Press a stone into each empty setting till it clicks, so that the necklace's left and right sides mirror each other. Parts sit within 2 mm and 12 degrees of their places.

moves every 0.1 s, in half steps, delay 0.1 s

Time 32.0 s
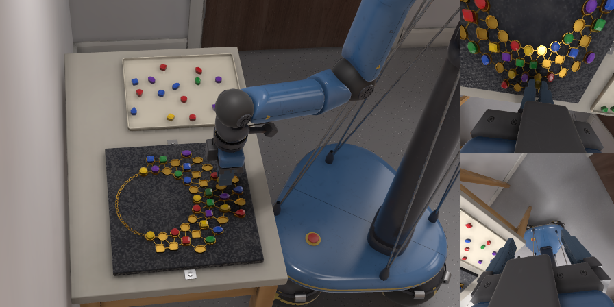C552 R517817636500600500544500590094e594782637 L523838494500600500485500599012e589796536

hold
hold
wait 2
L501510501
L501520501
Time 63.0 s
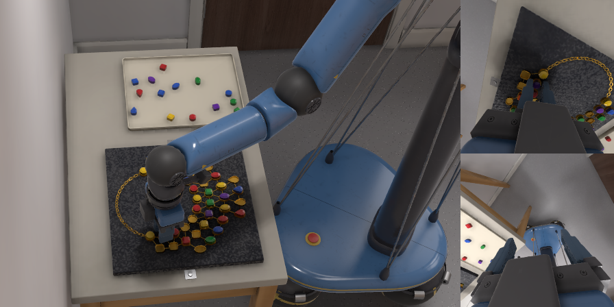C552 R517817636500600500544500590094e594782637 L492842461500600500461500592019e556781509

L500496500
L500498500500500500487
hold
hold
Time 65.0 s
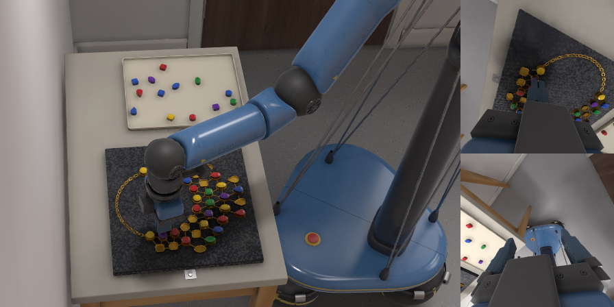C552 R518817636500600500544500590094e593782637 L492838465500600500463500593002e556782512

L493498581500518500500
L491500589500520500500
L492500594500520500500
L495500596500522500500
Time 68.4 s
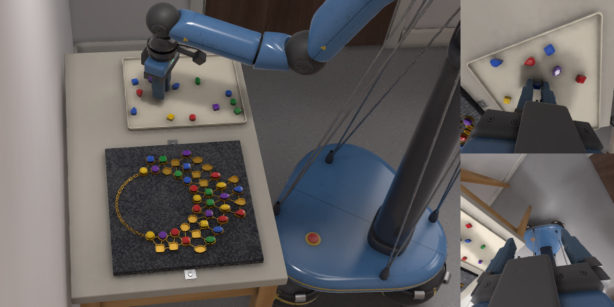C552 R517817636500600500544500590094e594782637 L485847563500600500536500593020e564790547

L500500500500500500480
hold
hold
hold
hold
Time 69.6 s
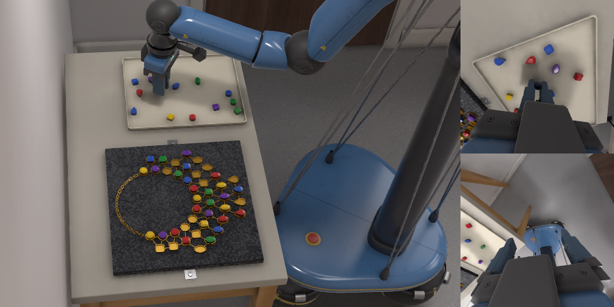C552 R517817636500600500544500590094e594782637 L485842561500600500535500594014e564791546

L505468433500492500500
L505474412500488500500
L506484402499486499500
L506494399499486499500
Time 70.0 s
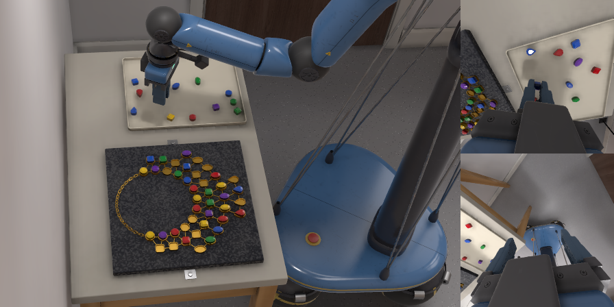C552 R517817636500600500544500590094e594782637 L486836543500600500527500596014e565791541

L505498398500486500500
L506500396500486500500
L506500396499486499500
L506498396497486500500
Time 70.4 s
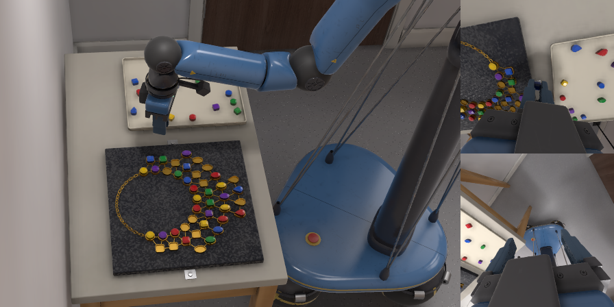C552 R517817636500600500544500590094e594782637 L487836520500600501516499599014e565791534

L505498398499486501500
L505500398500486500500
L505500398499486499500
L506498399497486500500
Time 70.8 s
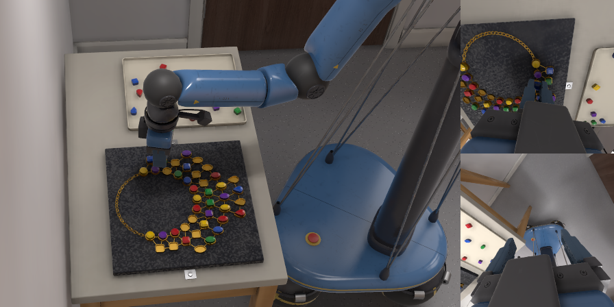C552 R517817636500600500544500590094e594782637 L488836497500600501505499600014e562789526

L508498398499486501500
L506500396500486500500
L505502398500488500500
L506502399499488501500
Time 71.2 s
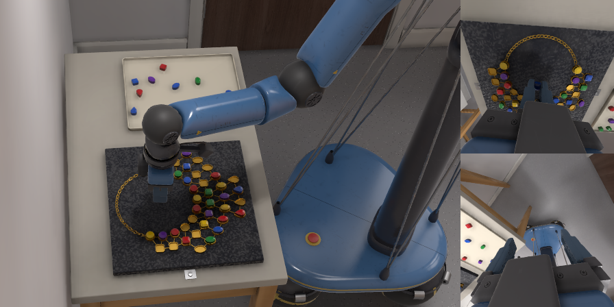C552 R517817636500600500544500590094e594782637 L489836477500600501496499600014e558786519

L505504404497486500500
L504506414499488499500
L505506436500492500500
L503504459499494501500
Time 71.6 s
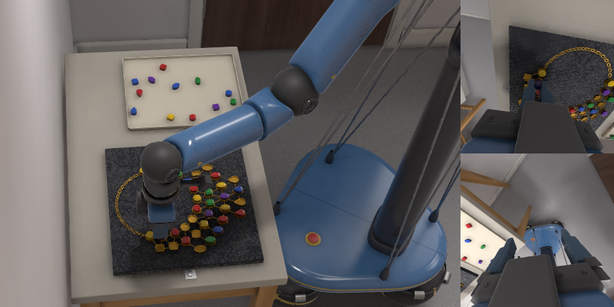C552 R517817636500600500544500590094e594782637 L490838456500600501487499599014e553778506

L502504480
hold
hold
L499500501
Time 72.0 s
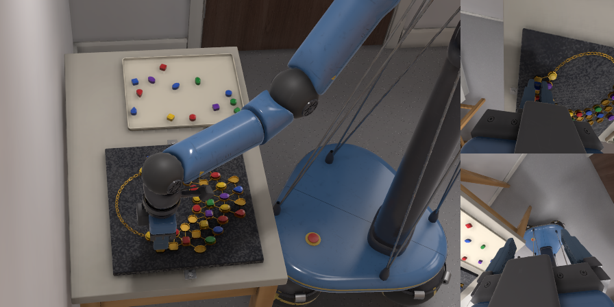C552 R517817636500600500544500590094e594782637 L491838453500600500485500599014e553777504

hold
hold
hold
L500510500
L500520500
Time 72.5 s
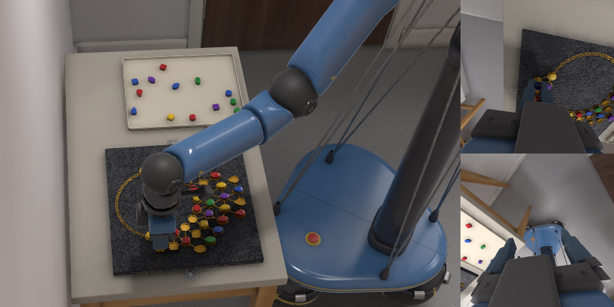C552 R517817636500600500544500590094e594782637 L490839453500600500485500599014e552777504

L500520500
L500516500
L500516500
L500518500
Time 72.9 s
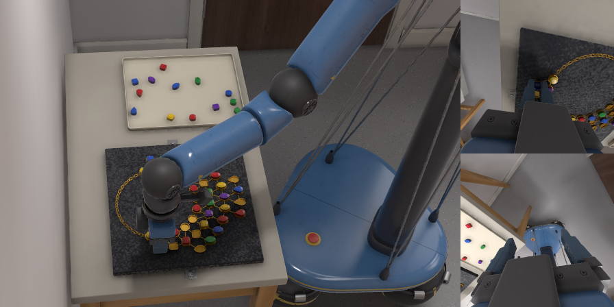C552 R517817636500600500544500590094e594782637 L490843453500600500485500599014e552776504

L500524500
L500536500
L500538500
hold
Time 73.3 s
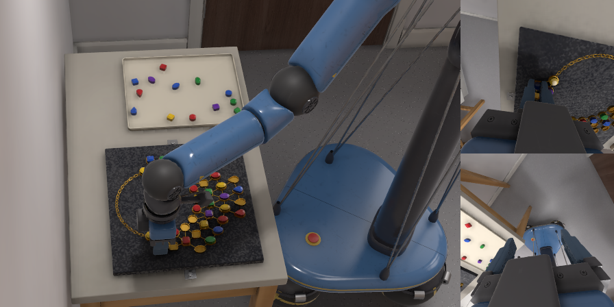C552 R518817636500600500544501590094e594782637 L491844454499600499485501599014e551775503

hold
hold
L500516500
L500502500501500499510
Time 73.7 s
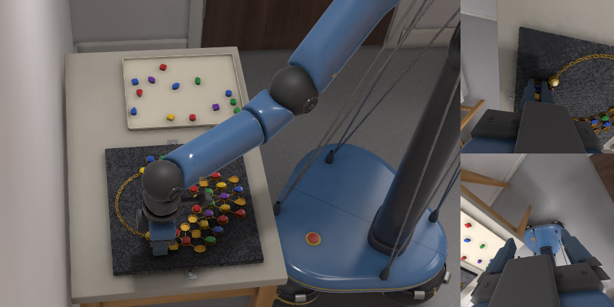C552 R518817636500600500544500590094e594782637 L491844454499600499485500599014e552776503

L500498500501500499505
hold
hold
hold
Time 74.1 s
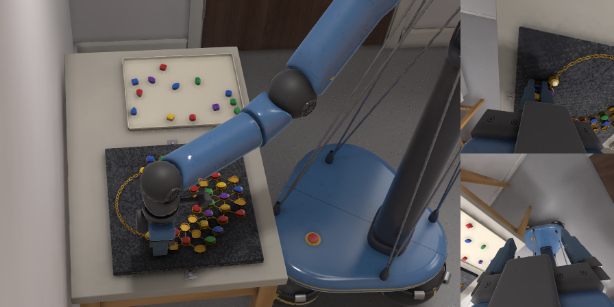C552 R517817635500600500544500590094e593782637 L490844453500600500485500599019e552776504

hold
L500498500
L500490500
L500480503500498500500
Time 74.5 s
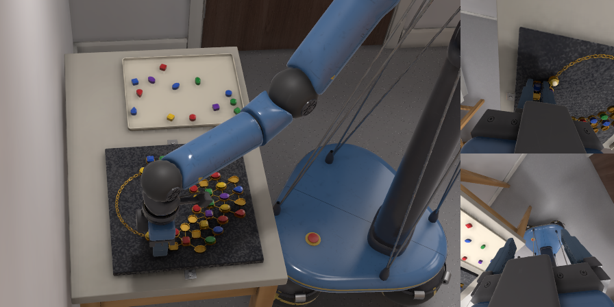C552 R517817636500600500544500590094e594782637 L490844453500600500485500599019e552776504

L498478517500492500500
L496480534500486500500
L492484555500478500500
L488486571500470500500
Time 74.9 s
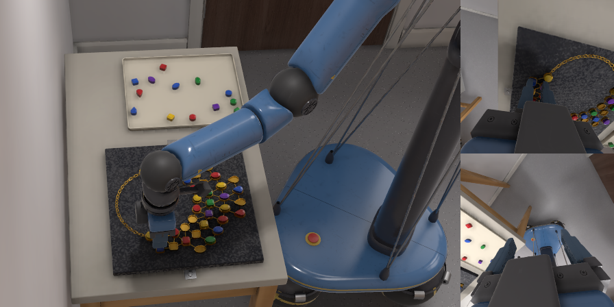C552 R517817636500600500544500590094e594782637 L490839459500600500477500597019e554779508

L486492580500466500500
L485496584500464500500
L486500585501464499500
L486500583501464499500
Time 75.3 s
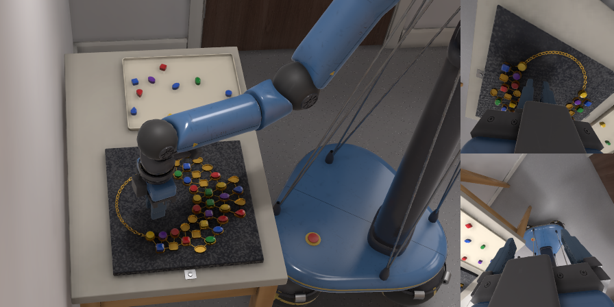C552 R517817636500600500544500590094e594782637 L486838477500600499453501588019e556784518

L486500583501464501500
L485500584501464501500
L486500585500464500500
L486500583500464500500
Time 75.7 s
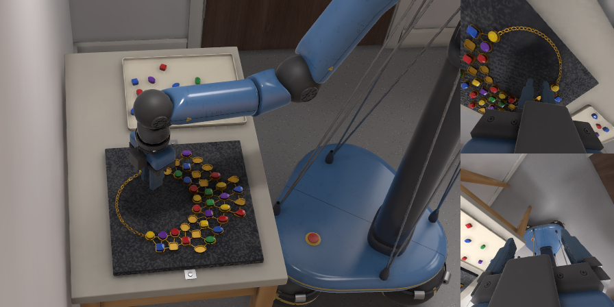C552 R517817636500600500544500590094e594782637 L483838495500600500431500572019e557787526

L487500584501464501500
L485498584501464501500
L486500583501464499500
L486500583501464499500
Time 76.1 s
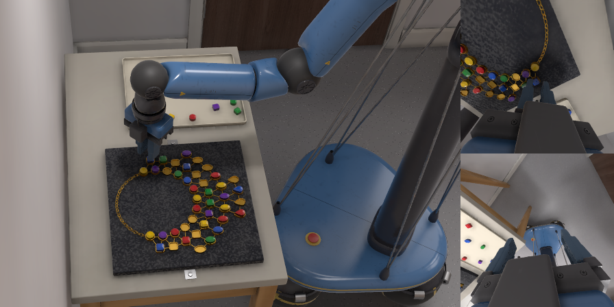C552 R517817636500600500544500590094e594782637 L480838514500600500414500550019e558788532

L485500584500464500500
L485500584501464501500
L486500583501464501500
L487500584500464500500
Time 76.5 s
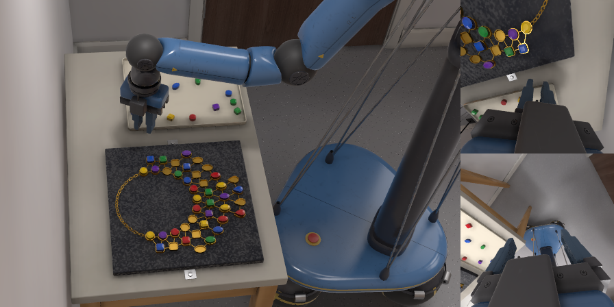C552 R517817636500600500544500590094e594782637 L477838533500600500403500525019e556787539

L486502585500464500500
L485506584501464501500
L486512577501466501500
L488516571500470500500
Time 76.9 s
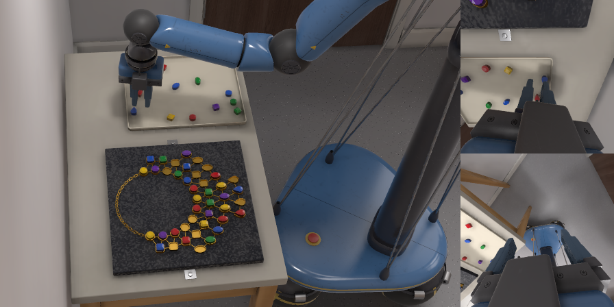C552 R517817636500600500544500590094e594782637 L474839551500600500400500498019e553786545

L491514554500476500500
L494510533501484501500
L498506514
L500504506
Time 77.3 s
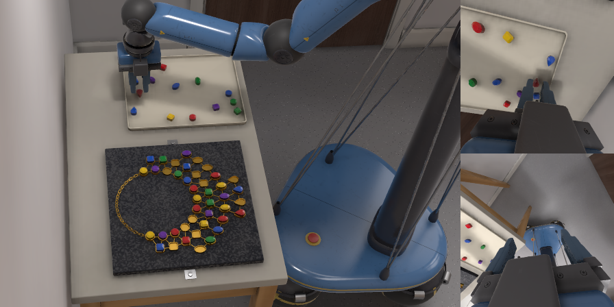C552 R517817636500600500544500590094e594782637 L472842561500600500402500482019e551784548

hold
hold
hold
hold
hold
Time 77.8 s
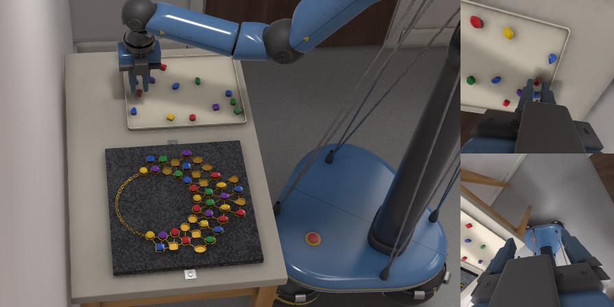C552 R517817636500600500544500590094e594782637 L472843562500600500402500482019e551784548

L501508499
L501514499
L500516500
L500514500
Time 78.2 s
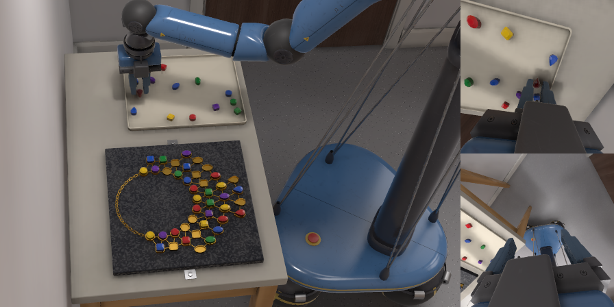C552 R517817636500600500544500590094e594782637 L472845562500600500402500482019e551785548

L500510500
hold
hold
L500500500500500500481
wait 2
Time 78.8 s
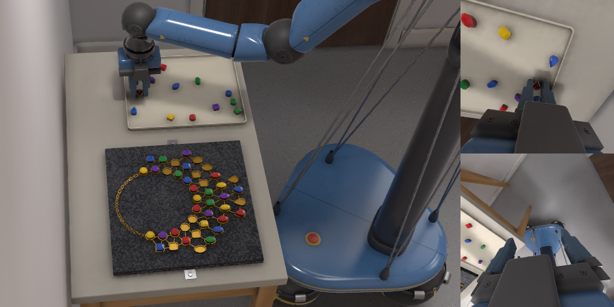C552 R517817636500600500544500590094e594782637 L472847562500600500402500482019e551784548

hold
hold
hold
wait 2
L500486500
